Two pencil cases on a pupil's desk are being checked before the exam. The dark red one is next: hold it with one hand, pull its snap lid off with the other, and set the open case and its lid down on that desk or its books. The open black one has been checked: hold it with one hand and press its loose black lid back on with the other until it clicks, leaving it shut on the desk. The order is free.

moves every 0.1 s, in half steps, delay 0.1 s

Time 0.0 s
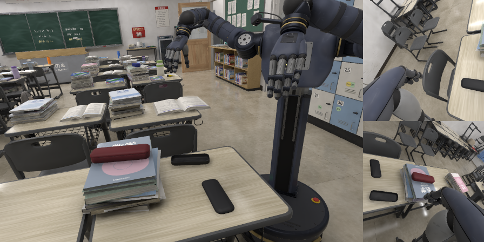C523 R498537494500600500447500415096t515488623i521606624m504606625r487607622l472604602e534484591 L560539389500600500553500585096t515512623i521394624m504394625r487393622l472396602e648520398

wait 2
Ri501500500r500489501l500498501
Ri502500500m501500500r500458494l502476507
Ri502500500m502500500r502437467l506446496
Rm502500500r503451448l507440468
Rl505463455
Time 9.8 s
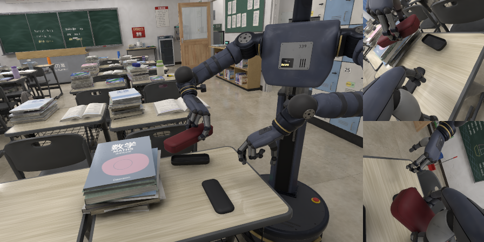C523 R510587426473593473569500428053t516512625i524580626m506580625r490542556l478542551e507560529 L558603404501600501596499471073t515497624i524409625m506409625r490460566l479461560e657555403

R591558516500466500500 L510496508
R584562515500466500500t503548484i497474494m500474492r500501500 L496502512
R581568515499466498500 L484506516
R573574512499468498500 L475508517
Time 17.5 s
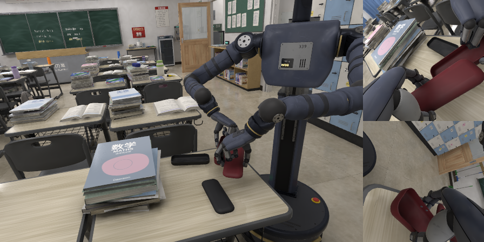C523 R537611448489593464596500471053t517511625i524580625m506580625r490543556l478542551e510565547 L538606407502600502596499472056t515488624i523417625m506417625r490457556l478459551e637555410

R419470504500516500500 L529560506500490500500
R425458491500522500500 L526562505500490500500e530528503
R428448480500528500500 L519552505e518520503
R429442470500534500500 L510538501500498500500e508512505
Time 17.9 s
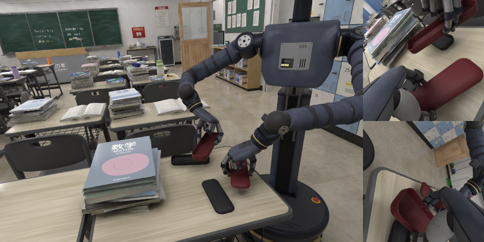C523 R519605449486593465592499461053t517512625i524580625m506580625r490543556l478542551e508559550 L544618408502600502598499478056t517488624i523417625m505418625r490457556l478459551e644561411

R428442466501538502500t502549484 L504522500t501481497i500509499m500509498e503510505
R426446463501538502500 L503510501t499500500i500501500m500501500e502506503
R424452462500538500500 Lt500501500i500499500m500499500
R420458459500538500500 L500502500500500500500t500502500i500497500m500497500
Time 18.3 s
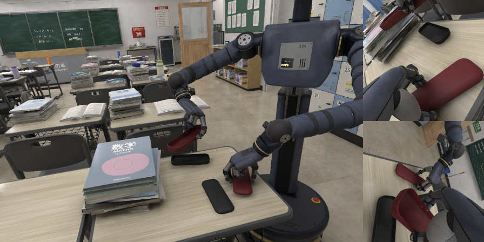C523 R503593442477593471578500438053t516512625i524580625m506580625r490543556l478542551e506556545 L545624408501600502598499479058t517490624i523417625m505418625r490457556l478459551e645564411

R417466459498538501500 Lt500502500i500496500m500496500
R416474457498538501500 Lt500508499i500492500m500491500r500501502l500501502
R413480456501538502500 L500498500t499508500i500494500m501488501r500503503l500501504
R412488455501538502500 L500494500t499504500i500497500m501488500r500502506l500501503
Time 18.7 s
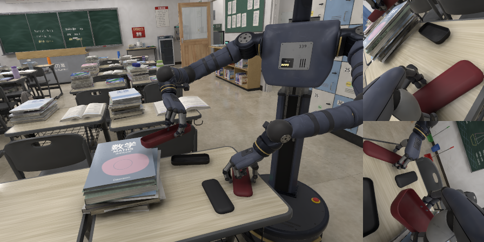C523 R484585433470593478557499418053t516512625i524580625m506580625r490543556l478542551e504555536 L545624408501600502598499479066t516494624i523412625m505414625r490458557l478459552e645564411

R412498455499538503500 L500482500m501492500r500501504l501502503
R412508455499538503500 L500464500t500498500m501501500l501502503
R416518457501536502500 L500454500m500506500r500500502l501501503
R423528460501534502500 L500454500t500499500r500500502
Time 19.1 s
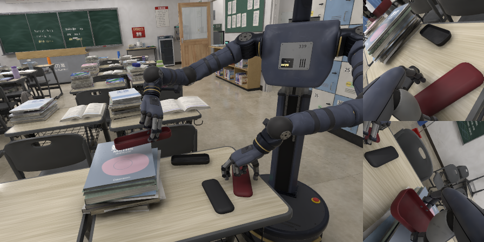C523 R465584424465593488531499405053t516512625i524580625m506580625r490543556l478542551e505553521 L545620408501600502598499479078t515498624i523409625m506403625r490460562l479461556e646562410

R434536467499530503500 L500464500r500500502l500500502
R450538474499524503500 L502478499r500500502
R469534483499514503500t501526495i499487498m499486497 L501488502r500500502
R486526492499506503500t499500500i500499500m500499500 Ll500499501
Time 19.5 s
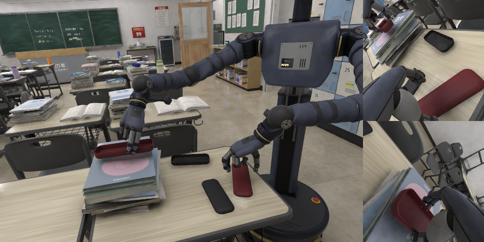C523 R450591417464593497509500400053t516512625i524580625m506580625r490543556l478542551e508550506 L545612408501600502598499479074t515498624i523409625m506409625r490460565l478462559e646559408

R495518499t500499500i500501500m500501500 L500498500
Rt500498500i500503500m500503500
R500504500t501498500i500504500m500504500
Rt500493499i500508500m500508500r500499502l500499501
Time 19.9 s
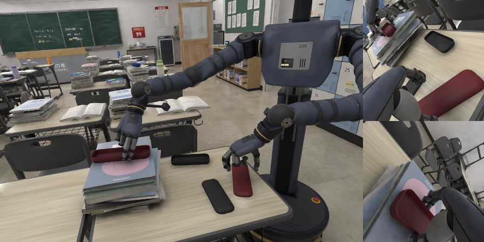C523 R448595416463593497506500400059t515508625i524582625m506582625r490543556l478542551e509550503 L545612408501600502598499479074t515498624i523409625m506409625r490460566l478461560e646559408

R502500499500502500500t500491499i500511500m500510500r500500504l500498505
Rt499495500i500506500m500506500r500499503l500499504
R500498500t499499501i500501500m500502500r500498506l501498504
R500492500t500502501l501499504
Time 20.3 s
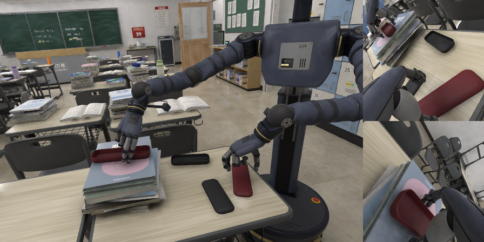C523 R448595416463593498505500400076t515500624i524592626m506591626r490542559l478540554e509550503 L545612408501600502598499479074t515498624i523409625m506409625r490460566l478461560e646559408

R503482501t500502500r499501503l501499504
R507468500r500500502
R510460501r500500502
R513456502e489484516
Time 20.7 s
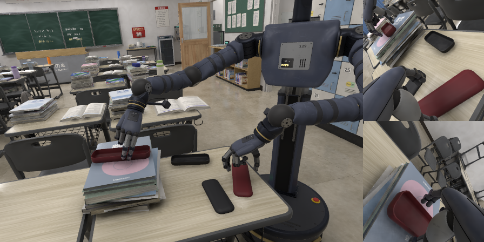C523 R449591416463593498506500400074t515502624i524591626m506591626r490541564l479539559e509550504 L545612408501600502598499479074t515498624i523409625m506409625r490460566l478461560e646559408

R513462502r500499501
R513472502
R508484502
hold
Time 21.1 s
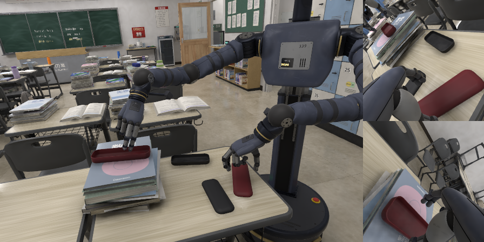C523 R451583416463593498505500400074t515502624i524591626m506591626r490540566l479539559e507547507 L545612408501600502598499479074t515498624i523409625m506409625r490460566l478461560e646559408

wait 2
R502500499
hold
L501498502
hold
L501498502
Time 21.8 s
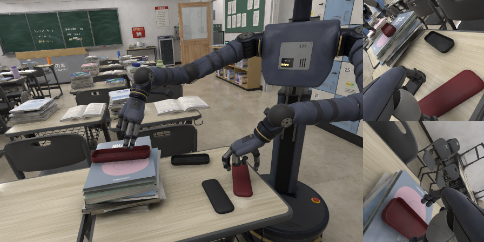C523 R452583416463593498505500400074t515502624i524591626m506591626r490540566l479539559e507547507 L545612408501600502598499479074t515498624i523409625m506409625r490460566l478461560e646559408

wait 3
Rt500499500i499502500m500494499
Rt500494500i496507500m499477491
Rt500489500i493512499m499458470
Rt500488499i493511498m500462456
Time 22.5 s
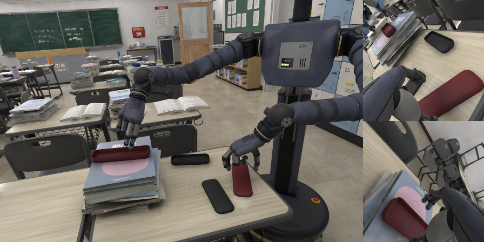C523 R452583416463593498505500400072t515498624i521596626m505574619r490540566l479539559e507547507 L545611408501600502598499479074t515498624i523409625m506409625r490460566l478461560e646559408

Rt500492498i495507498m501479465
hold
Rm500498493
Rt500499500m500500495
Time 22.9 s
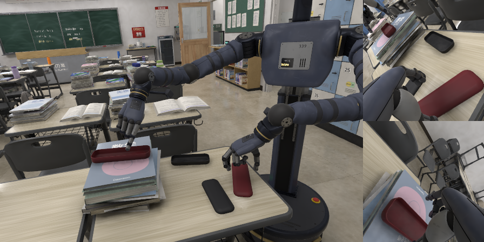C523 R452583416463593498505500400071t515488623i515606623m506543579r490540566l479539559e507547507 L545611409501600502598499479074t515498624i523409625m506409625r490460566l478461560e646559408

hold
hold
Lt500501500i500499500m500504500
Lt499505500i497494500m499518494
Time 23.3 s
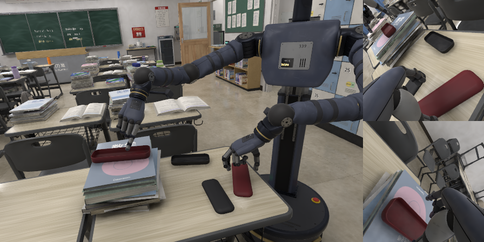C523 R452583416463593498505500400072t515488623i515606623m506544574r490540566l479539559e507547507 L545611409501600502598499479074t515498624i523409625m506409625r490460566l478461560e646559408

Lt499510500i494489500m499540475
Lt500512499i493488498m500540458
Lt501509499i495493498m500525463
Lm501507480
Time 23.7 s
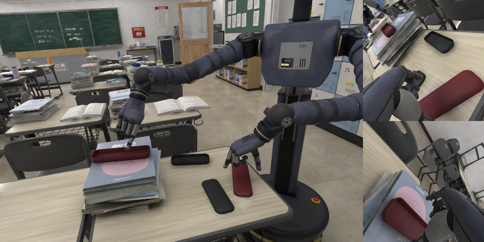C523 R452583416463593498505500400072t515488623i515606623m506544574r490540566l479539559e507547507 L545611409501600502598499479069t515509624i517397625m505453591r490460566l478461560e646559408

Lm501502493
Lm500501494
hold
Lm500500497
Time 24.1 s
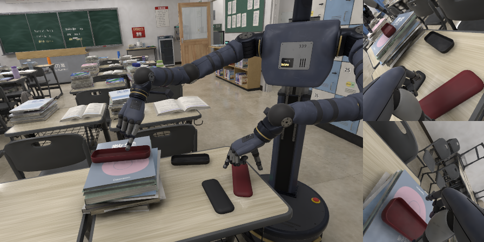C523 R452583416463593498505500400072t515488623i515606623m506544574r490540566l479539559e507547507 L545611409501600502598499479071t516512623i515396624m506457576r490460566l478461560e646559408

hold
hold
R511498507501500497500t500506501i500493502 L499498503497502502500t499489501i499506501
R525496515501500495500t500512501i500488502 L499498505492506502500t499485501i499512501
R541498526501502490500t500512501i500485500 L498496513486512504500t500492501i500510501
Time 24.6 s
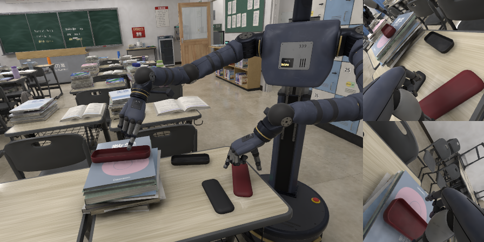C523 R453583417464593498506500400066t515492624i515602625m506544574r490540566l479539559e506547508 L545611409500600500598499478062t515506624i515401626m506457575r490460566l478461560e646559408

R557502536501502486500t500511498i500489496 L496494516482516506500t500493501i500506501m500500499r500500499l501500499
R572514546500502481500t500505499i500496498 L495494519478520506500t500498500i500498499m500500499r500500501l501500500
R581526549501504478500t500504497i500499499 L494496522475522508500t500494500i500503500r499500500
R582538551500504477500t500507501i500493500m500500499r500500499 L494496525474524511500t501483500i501517500m500500498r500499498l500500498
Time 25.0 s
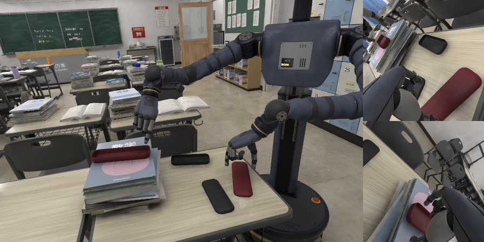C523 R467584425475597499504500400047t515504623i515589623m506544574r490540566l479539559e505552519 L544610412496599485594499466050t515497625i515408626m506457574r490460566l479461560e647558408

R581548549500504477500t500499501i500499499m501500500r500501500 L497498525475524513500t500501499i500499499m500500501r500499500l500501500
R577556547502504476500t500501499i500501500 L496498524475524513500t500496500i500503500m500500501r501500500l500500499e509498495
R573564545502502476500t501507500i501494500m500500499r500500499l500501499 L494500522476524514500t500509500i500492499r500501501l500500501
R567570542500502477500t501517499i501484499m500500497r500500497l500500498e510516555 L494500522477524516500t500506500
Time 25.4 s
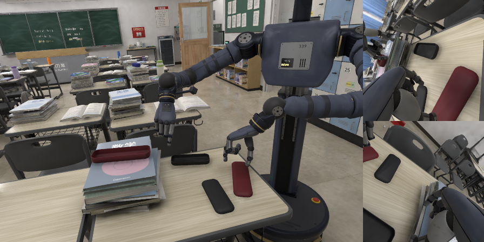C523 R485595436491600500501500400043t515507623i515587623m507544574r490541566l479539559e506557534 L542609416482593468586499449041t515491625i515414626m506457574r490459565l479461559e648558407

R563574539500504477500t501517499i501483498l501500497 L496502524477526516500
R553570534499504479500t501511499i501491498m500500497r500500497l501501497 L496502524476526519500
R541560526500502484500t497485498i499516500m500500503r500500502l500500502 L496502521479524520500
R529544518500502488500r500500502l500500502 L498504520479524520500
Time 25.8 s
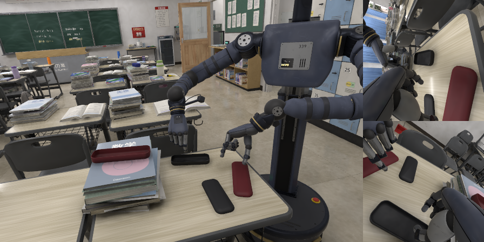C523 R498611444507600500498500400018t516524622i516570621m506544571r490540562l479540556e508561545 L540609421463583458575500434049t515497625i515410626m506457574r490460566l478461560e651560407

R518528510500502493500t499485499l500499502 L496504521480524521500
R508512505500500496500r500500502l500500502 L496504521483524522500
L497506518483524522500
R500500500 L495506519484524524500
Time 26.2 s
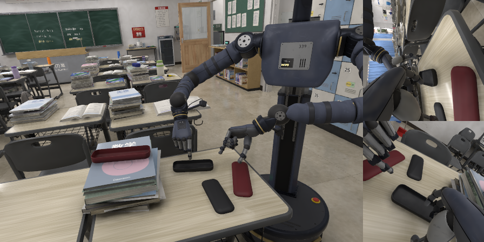C523 R501616446512599499498500400045t515506621i515588622m506544574r490540566l479539559e510563548 L538610425443569455562500421049t515497625i515409626m506457574r490460566l478461560e655563407

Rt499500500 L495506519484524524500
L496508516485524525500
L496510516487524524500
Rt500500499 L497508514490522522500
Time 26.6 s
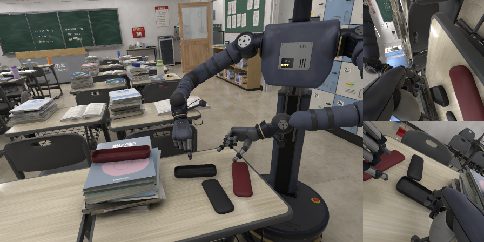C523 R501616446512599499498500400045t514506621i515588622m506544574r490540566l479539560e510563548 L537611430424552460547500412049t515497625i515409626m506457574r490460566l478461560e657563407

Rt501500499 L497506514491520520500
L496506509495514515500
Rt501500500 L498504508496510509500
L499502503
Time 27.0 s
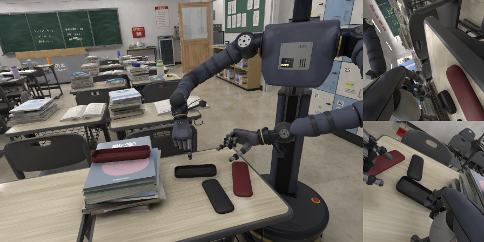C523 R501616446512599499498500400044t515506620i515588622m506544574r490540566l479539560e510563548 L535612432414539468535500406049t515497625i515409626m506457574r490460566l478461560e655560405

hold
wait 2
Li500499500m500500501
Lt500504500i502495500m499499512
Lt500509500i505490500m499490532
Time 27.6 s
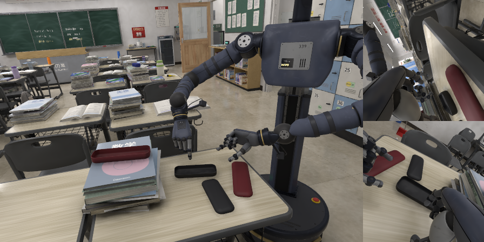C523 R501616446512599499498500400044t515506621i515588622m506544574r490540566l479539560e510563548 L535612433413538469534500406050t515497625i515409626m506457575r490460566l478461560e654559405

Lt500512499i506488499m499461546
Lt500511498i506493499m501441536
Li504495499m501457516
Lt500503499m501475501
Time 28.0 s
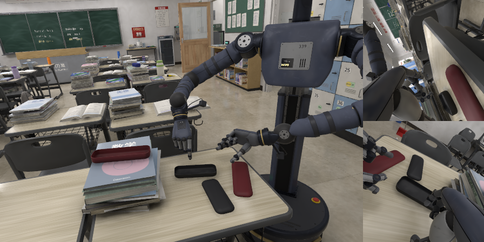C523 R501616446512599499498500400044t515506621i515588622m506544574r490540566l479539560e510563548 L535612433413538469534500406092t515511623i522397625m505410626r490460566l478461560e654559405

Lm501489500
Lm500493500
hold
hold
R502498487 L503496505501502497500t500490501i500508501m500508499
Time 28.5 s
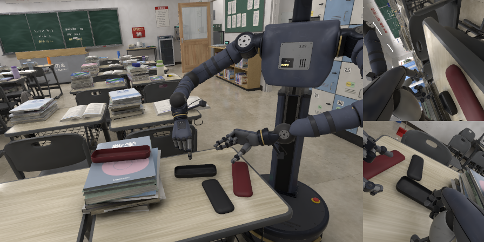C523 R501616446512599499498500400044t515506621i515588622m506544574r490540566l479539560e510563548 L535612433413538469534500406096t515512623i524394624m506394626r490460566l478461560e654559405

R506496471 L506494510503502493500i500512501m500512500
R510496450502498499500 L508492516505504485500t500491501i500513500m500512500
R513498436 L512490523507508477500t500493500i500504500m500506500
R513500429501496502500 L515486528510510471500t500497500m501500500
